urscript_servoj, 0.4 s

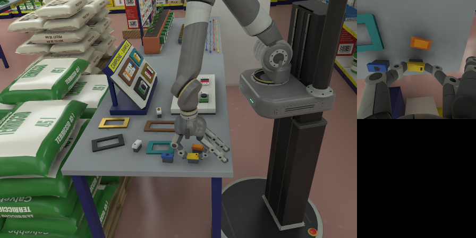R joints 3 30 32 129 -38 35 -116, 419 180 40, -4 1 -100, -93 36 4, 39, tips 0 -34 175, 30 120 161, 0 28 177, -30 120 161. Torso joints 821. Base. Camera 567 1040 773, -10 -83 -55, -98 16 -7
servoj([0.0575, 0.5289, 0.5601, 2.2467, -0.6609, 0.6036, -2.0285])
rq_move(189)
set_thumb([0.000, -0.034, 0.175])
set_index([0.030, 0.120, 0.161])
set_middle([0.000, 0.028, 0.177])
set_ring([-0.030, 0.120, 0.161])
set_torso([0.821])
set_base([0.000, 0.000, 0.0000])

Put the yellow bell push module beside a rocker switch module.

servoj([0.2434, 0.3465, 0.6402, 2.2989, -0.4784, 0.7212, -2.0781])
rq_move(215)
set_thumb([0.000, -0.019, 0.172])
set_index([0.030, 0.107, 0.170])
set_middle([0.000, 0.007, 0.170])
set_ring([-0.030, 0.107, 0.170])
set_base([0.000, 0.000, -0.0002])
